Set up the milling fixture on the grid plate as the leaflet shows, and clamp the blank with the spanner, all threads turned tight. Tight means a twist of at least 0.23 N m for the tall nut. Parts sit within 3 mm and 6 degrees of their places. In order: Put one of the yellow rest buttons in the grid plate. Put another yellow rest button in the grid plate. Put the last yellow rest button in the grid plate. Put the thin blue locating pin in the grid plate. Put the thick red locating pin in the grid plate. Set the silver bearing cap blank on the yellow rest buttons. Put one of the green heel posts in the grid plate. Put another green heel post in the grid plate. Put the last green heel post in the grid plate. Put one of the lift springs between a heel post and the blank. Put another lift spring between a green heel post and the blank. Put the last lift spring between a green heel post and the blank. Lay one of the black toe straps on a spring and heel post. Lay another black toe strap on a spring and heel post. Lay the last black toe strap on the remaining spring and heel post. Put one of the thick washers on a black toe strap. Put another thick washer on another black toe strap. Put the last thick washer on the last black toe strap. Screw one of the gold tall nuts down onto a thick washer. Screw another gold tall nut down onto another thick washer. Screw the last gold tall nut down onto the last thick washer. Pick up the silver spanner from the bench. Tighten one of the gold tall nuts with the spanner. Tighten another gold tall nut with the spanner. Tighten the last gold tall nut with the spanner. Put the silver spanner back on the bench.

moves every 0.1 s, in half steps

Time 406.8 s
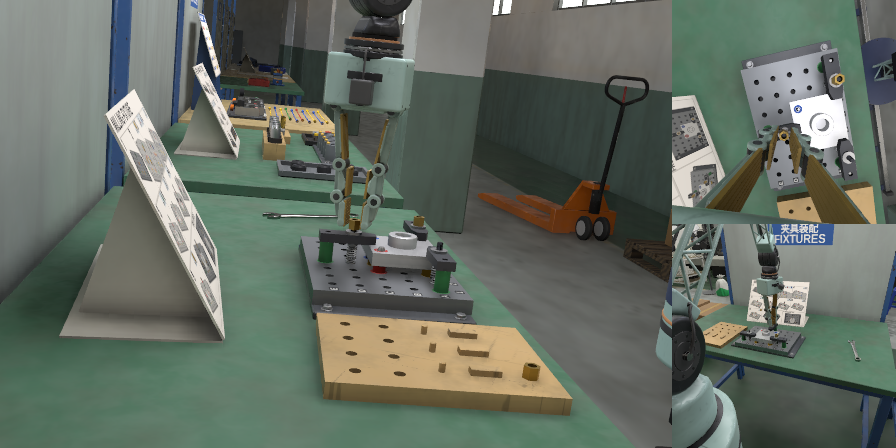C513 R515565554500600500598500482024e585387572

R500500500500420500500
R500500500500418500500
R500500500500418500500
R500500500500420500500
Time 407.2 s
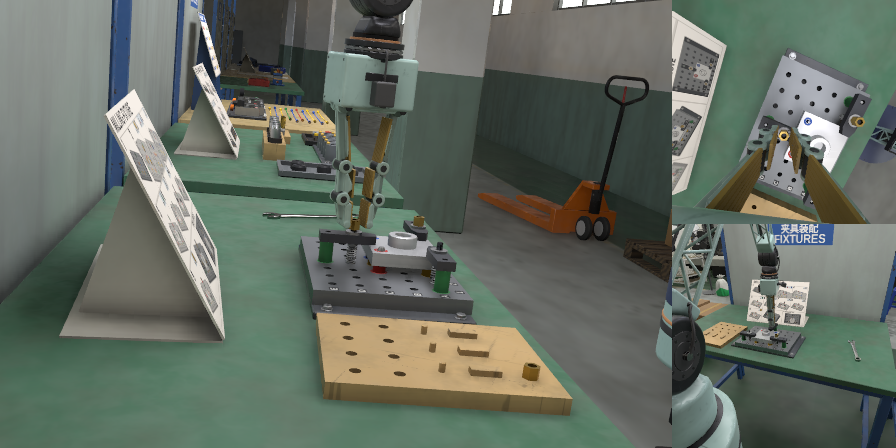C513 R515565554500600500590500543024e585387572

R500500500500420500500
R500500500500418500500
R500500500500418500500
R500500500500420500500
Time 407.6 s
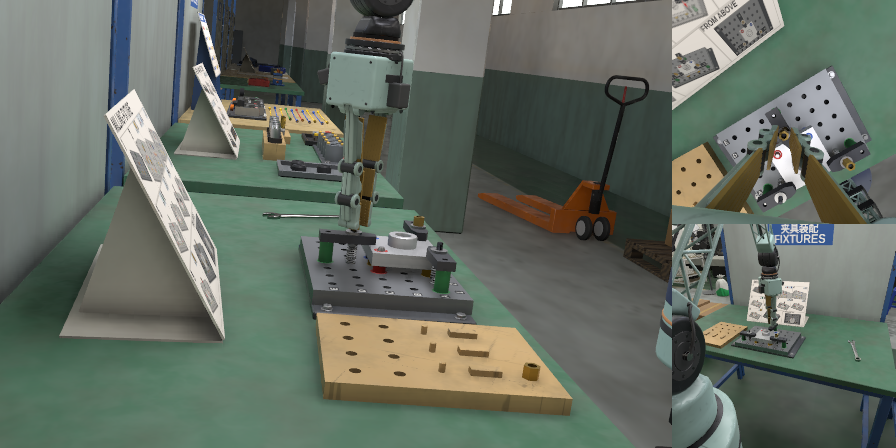C513 R515565554500600500555500584024e585387572

R500500500500420500500
R500500500500420500500
R500500500500420500500
R500500500500420500500
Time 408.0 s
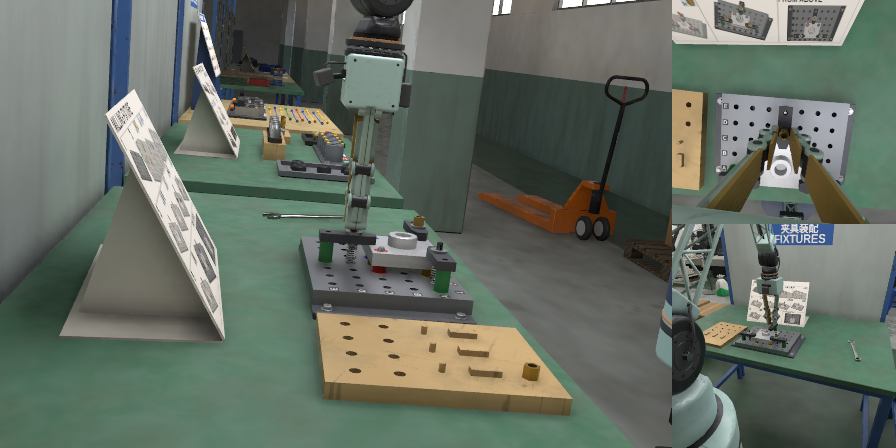C513 R515565554500600500488500599024e585387572

R500500500500420500500
R500500500500418500500
R500500500500418500500
R500500500500420500500
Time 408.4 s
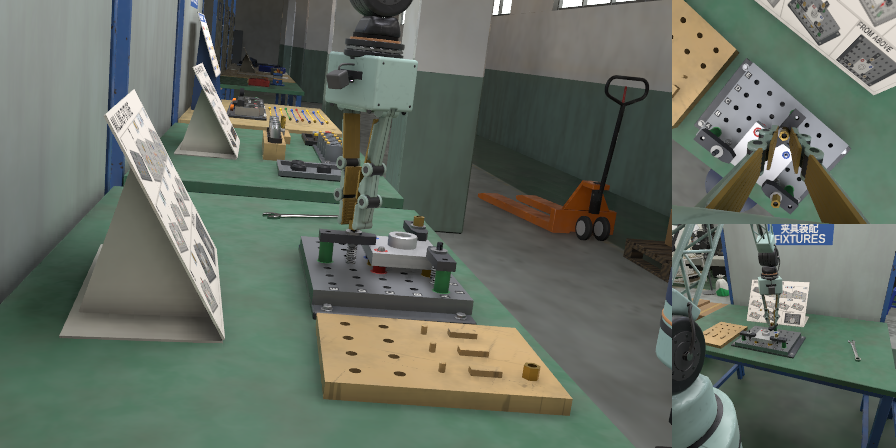C513 R515565554500600500432500573024e585387572

R500500500500420500500
R500500500500420500500
R500500500500418500500
R500500500500420500500
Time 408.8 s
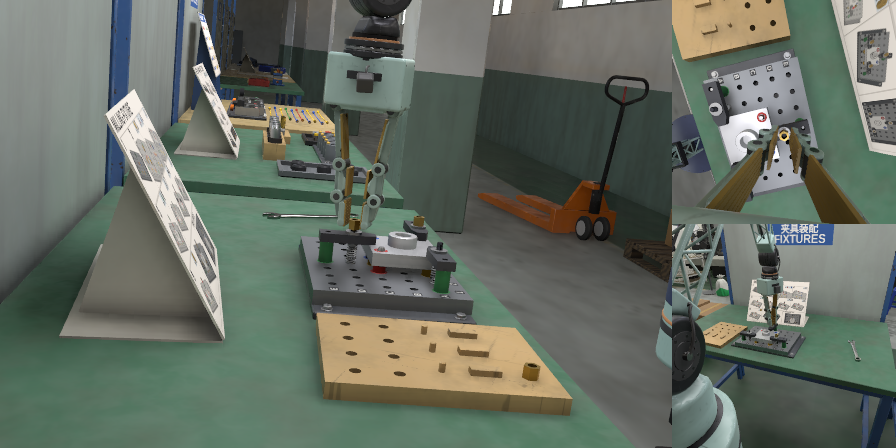C513 R515565554500600500402500520024e585387572

R500500500500420500500
R500500500500420500500
R500500500500420500500
R500500500500418502500
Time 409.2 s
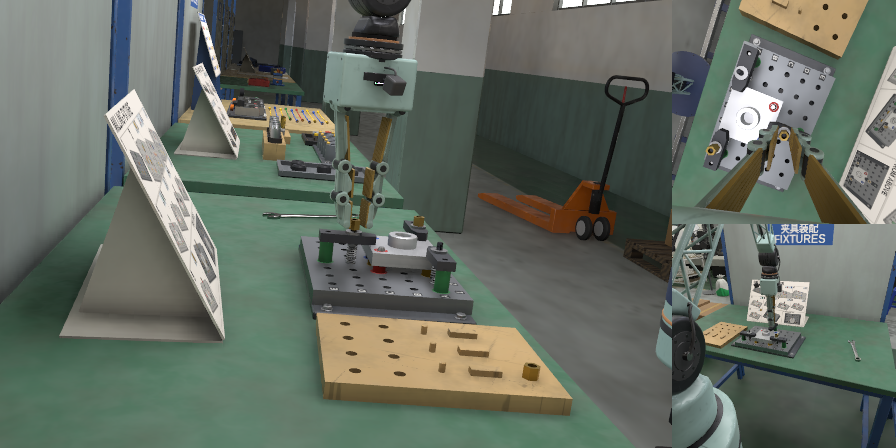C513 R515565554500600500406500467024e585387572

R500500500500420502500
R500500500500430500500
R500500500500444500500
R500500500500468500500
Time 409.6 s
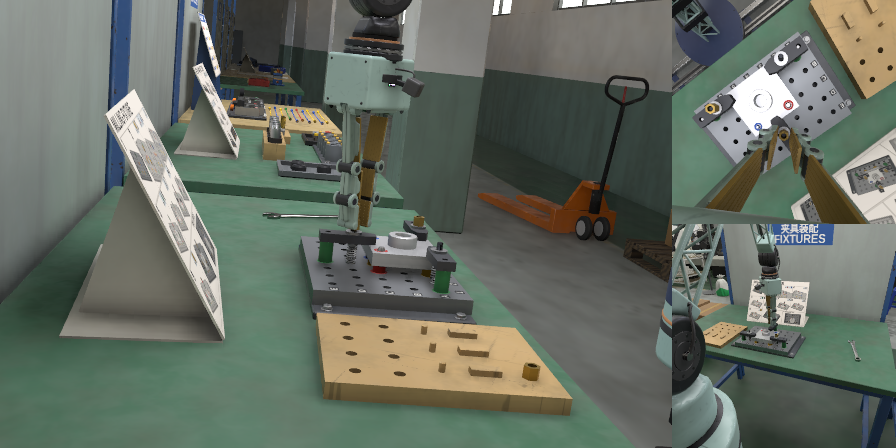C513 R515565554500600500442500418024e585387572

hold
hold
R500502500500500500491
hold
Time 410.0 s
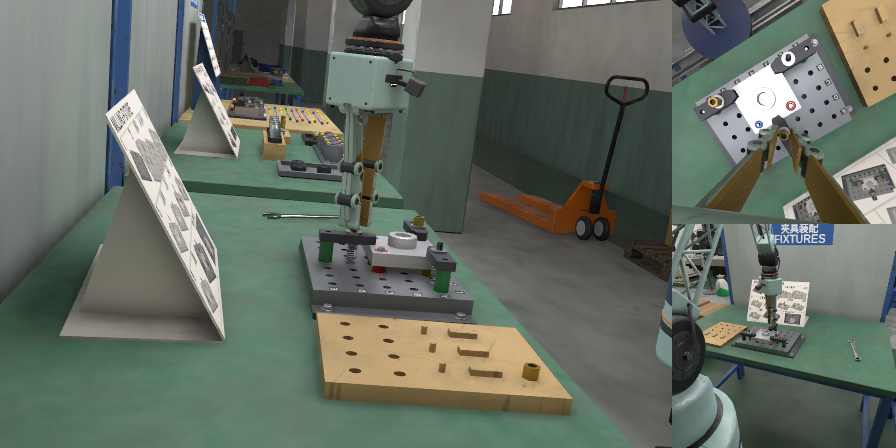C513 R515565554500600500446500416024e585387572

R500500500
hold
R500498500500500500496
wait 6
R500496500
hold
hold
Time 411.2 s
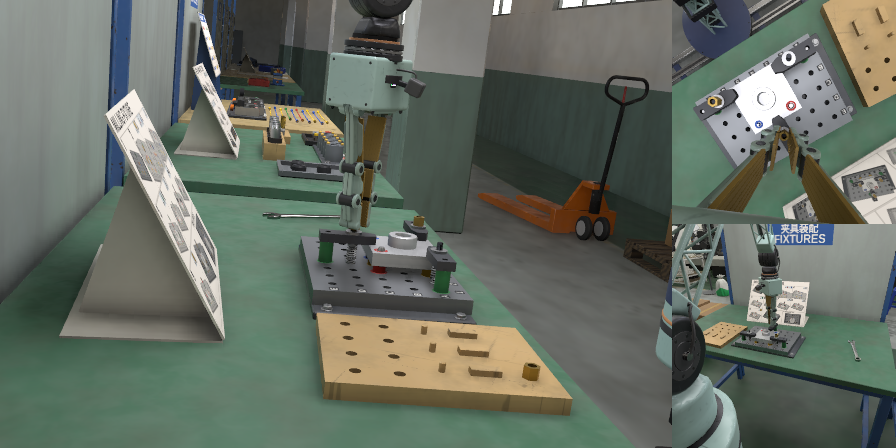C513 R515565554500600500446500416016e585387572

R500496500500522500500
R500496500500544500500
R500496500500562500500
R500496500500576500500
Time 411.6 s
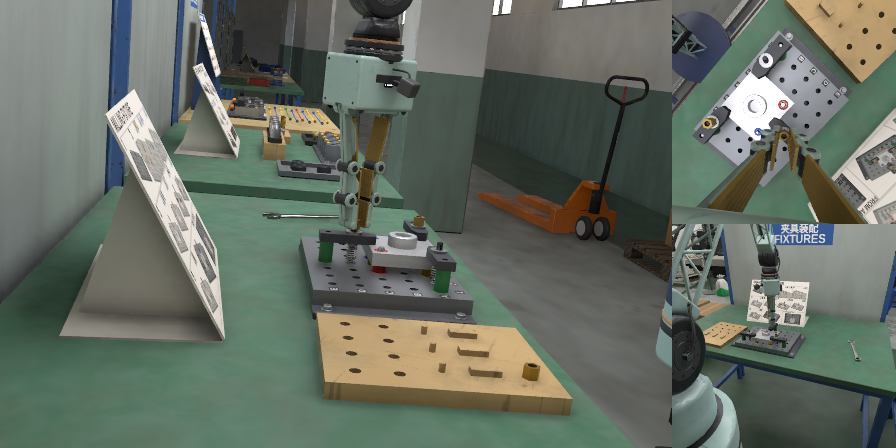C513 R515565554500600500419500441016e585387572

R500496500500580500500
R500496500500580500500
R500496500500580500500
R500496500500582500500
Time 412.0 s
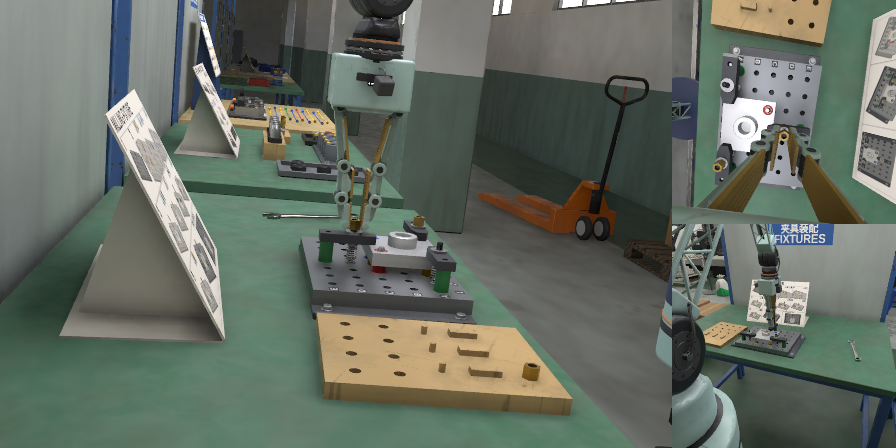C513 R515565554500600500400500491016e585387572

R500496500500582500500
R500496500500580500500
R500496500500580500500
R500496500500582500500
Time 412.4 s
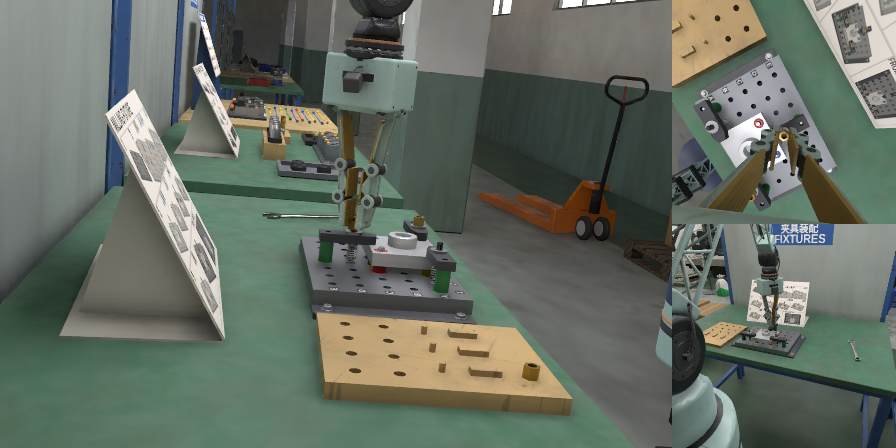C513 R515565554500600500418500558016e585387572

R500496500500580500500
R500496500500580500500
R500496500500582500500
R500496500500580500500
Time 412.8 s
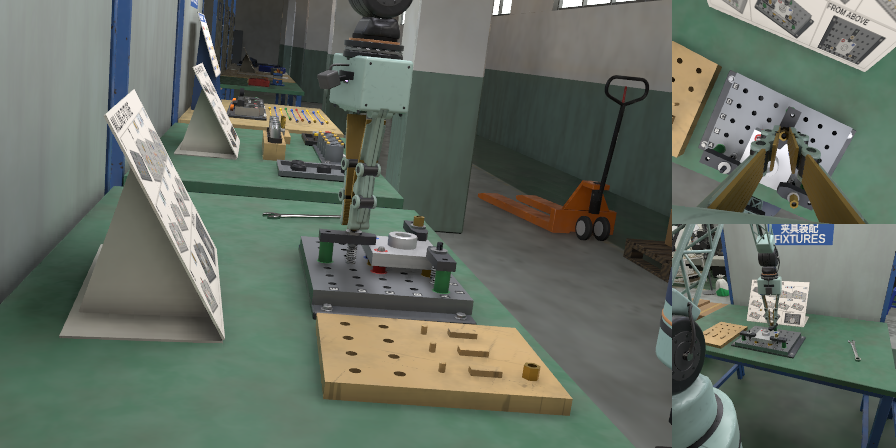C513 R515565554500600500468500595016e585387572

R500496500500580500500
R500496500500580500500
R500496500500582500500
R500496500500582500500
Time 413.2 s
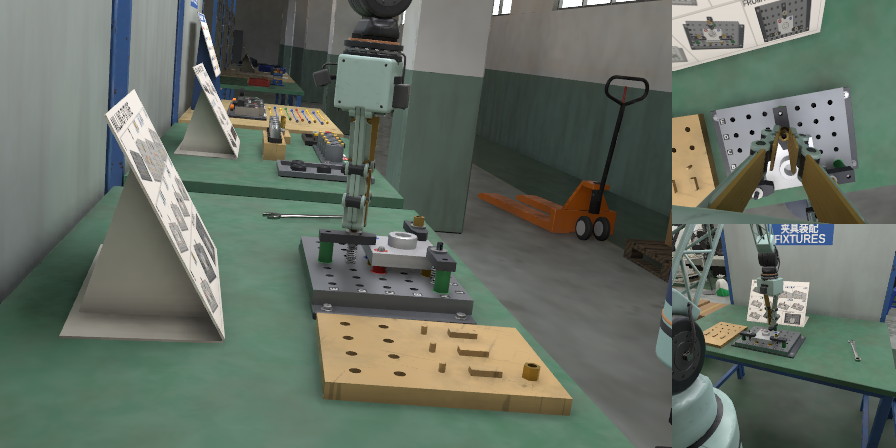C513 R515565554500600500529500596016e585387572

R500496500500580500500
R500496500500580500500
R500496500500582500500
R500496500500582500500
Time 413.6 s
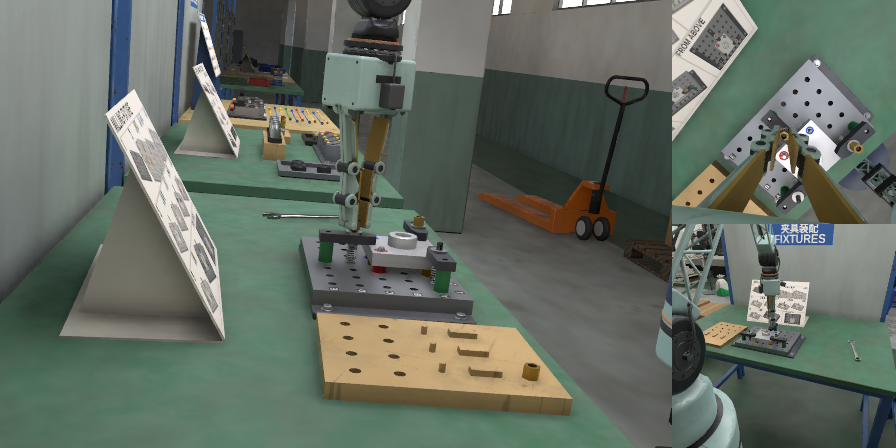C513 R515565554500600500574500567016e584387572

R500496500500580502500
R500496500500580502500
R500496500500580500500
R500496500498580498500
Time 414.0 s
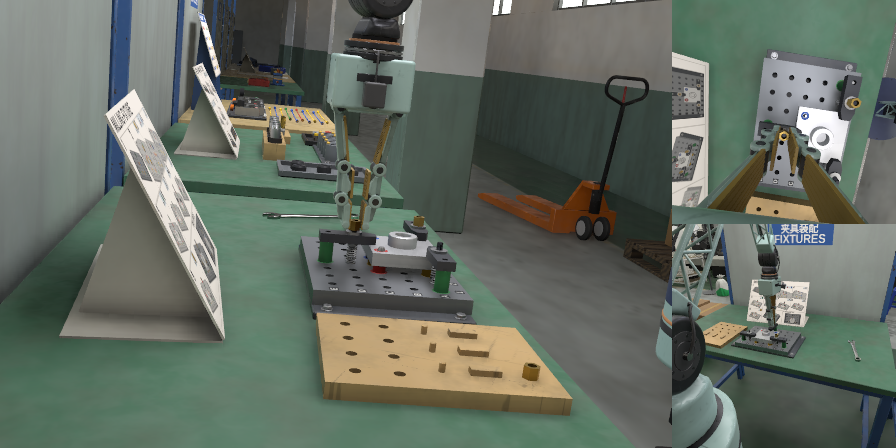C513 R515565554500600500600500504016e585387572

R500496500500582500500
R500496500500582500500
R500496500500580500500
R500496500500580500500
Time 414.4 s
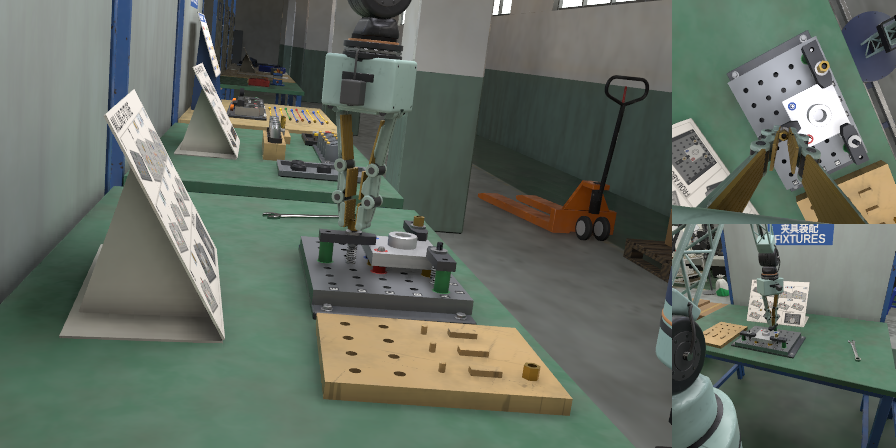C513 R515565554500600500583500445016e584387572

R500496500500580500500
R500496500500570500500
R500496500500556502510
R500496500500534500507
